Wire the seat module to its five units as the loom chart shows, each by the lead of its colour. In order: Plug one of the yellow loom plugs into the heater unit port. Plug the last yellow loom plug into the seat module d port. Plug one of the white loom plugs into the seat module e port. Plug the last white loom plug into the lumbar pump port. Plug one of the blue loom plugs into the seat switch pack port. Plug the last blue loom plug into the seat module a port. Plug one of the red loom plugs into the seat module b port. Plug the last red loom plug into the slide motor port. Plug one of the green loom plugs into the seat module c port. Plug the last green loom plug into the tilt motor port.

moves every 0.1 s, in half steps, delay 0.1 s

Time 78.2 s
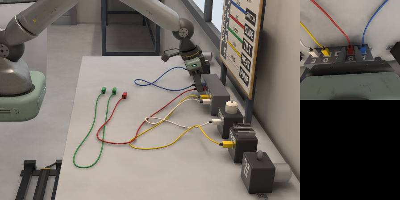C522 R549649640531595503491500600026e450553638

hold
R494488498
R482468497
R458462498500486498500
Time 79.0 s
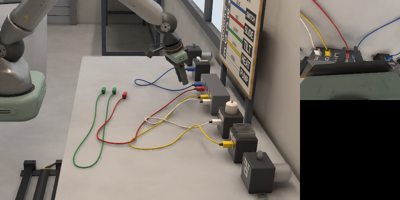C522 R532642639531594513459500591025e438541631

R382500498504422496500
R382500496506424498500
R380500496506424500500
R386502498506426500500
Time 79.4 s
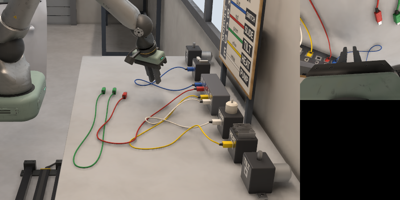C522 R509642639523593529420501561018e422534616

R396508497506432500500
R418516496504452500500
R442520497502478502500
R464520498
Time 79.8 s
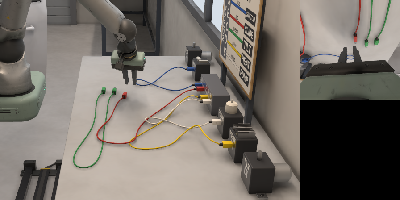C522 R485644638507592540401501516018e413532609

R482514497
R492506498
hold
hold
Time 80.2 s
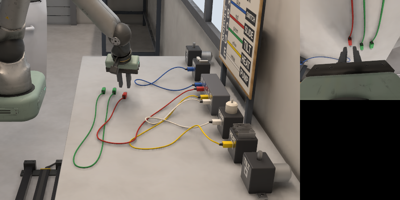C522 R482646638506592540401500515018e411532608

hold
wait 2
R490514503499500478500
R482526505496500458500
R484528501494502458500
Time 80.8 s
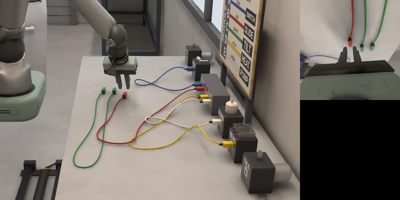C522 R480648638516591539402511515018e409531607

R494528500494502466500
R498522500497500480500
R500516500
R508510500
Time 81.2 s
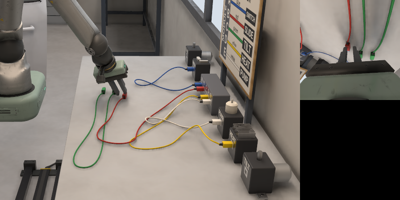C522 R479653638534587536406531515018e404533601

R514508499
R518510497
R516512499
R512510499
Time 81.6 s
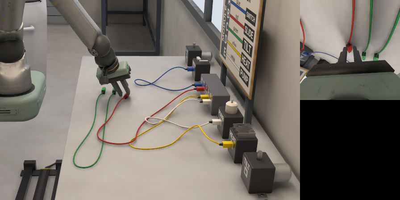C522 R482654638535587536406532515019e405534600

R512508499500500506500
R510504497503500520500
R508504498506500536500
R506506498504500540500
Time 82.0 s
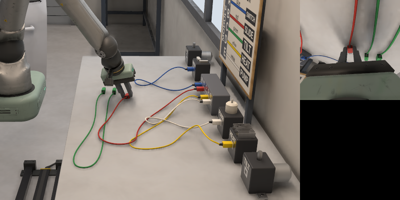C522 R484656637526589538404522515018e410535601

R504506498504500536482
R502504498503500522500
hold
R500502500
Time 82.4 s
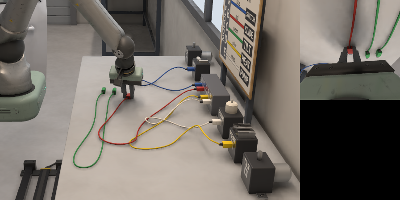C522 R485656637506591540401500515016e419537605

hold
hold
R502474504
R505450512500504500500
R516448545500516500500
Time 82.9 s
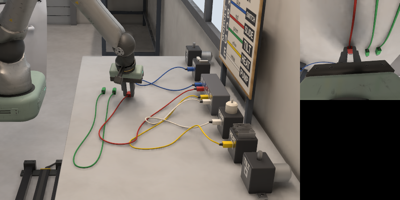C522 R485653638507591540401500516016e418536606

R532464582500530500500
R539480604500538500500
R542488608500540500500
R542492610500540500500
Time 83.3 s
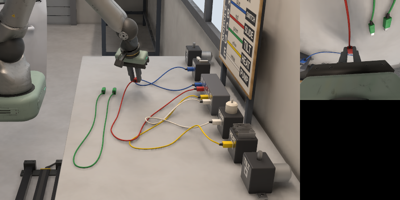C522 R491646653514592538406500535016e418531617

R542494612500540498500
R542494610500540498500
R542494608500542500500
R540494608500542500500
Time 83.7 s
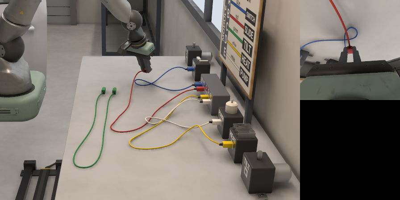C522 R502644680526591531423500564016e423531634

R540494610500540500500
R542494610500540500500
R540494610500542500500
R538494608500542498500
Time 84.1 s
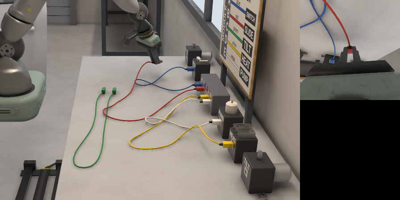C522 R511643704533592522447500585016e427533657

R538494610500540498500
R540494610500540500500
R542496606500540500500
R547508592500536498500
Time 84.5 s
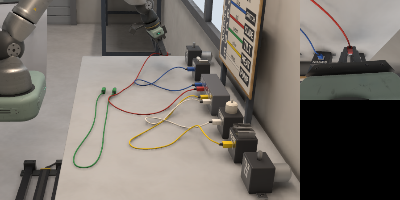C522 R519642724538592512471500596016e428542682

R552520573502528498500
R548526544502516500500
R539524518
R526516505
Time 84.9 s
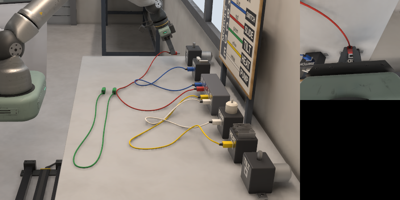C522 R530645740540592503492500600016e433558697

R514510501
R506504502
hold
hold
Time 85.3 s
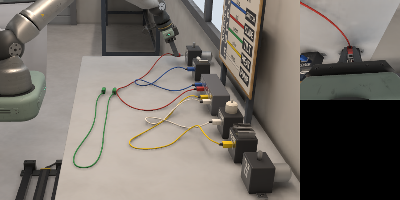C522 R534648741540592504492499600016e437562697

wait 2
R508502500500500498500
R514502501
R516502501498500498500
R514500501
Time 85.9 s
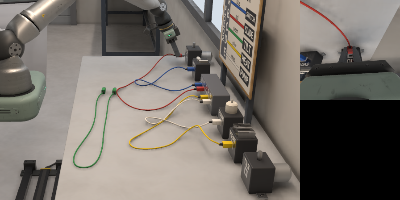C522 R535648741541591504492500600016e437563698

R514500501
R514500501
R516500501
R518500501
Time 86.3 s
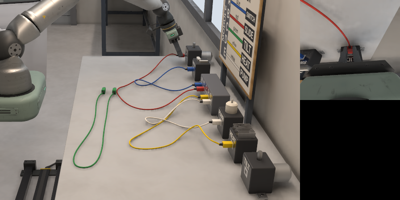C522 R538648741541591503492501600016e439566698

R524500501
R524500501502500498500
R524500501
R516500501
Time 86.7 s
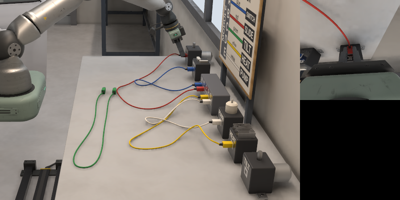C522 R541648742540592503492500600016e442569697

hold
hold
R506500500
R498500498
R496500498
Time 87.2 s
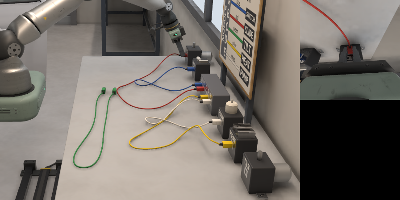C522 R541648742540592503493500600016e442569697

hold
hold
R496500498498500502510
R496500498498500502509
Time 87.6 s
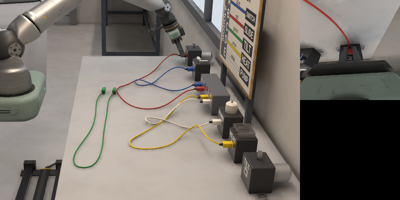C522 R541648742542591504492500600016e441568697

R498498500500500500500
hold
R492488500
R478466499
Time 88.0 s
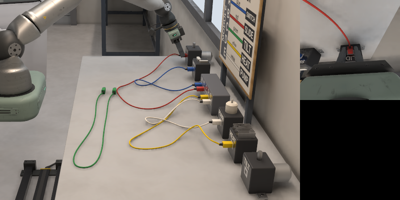C522 R540648742541591503492500600025e441567697

R450460497500482500500
R416474496500454502500
R390490496498432502493
R378496496498424502500
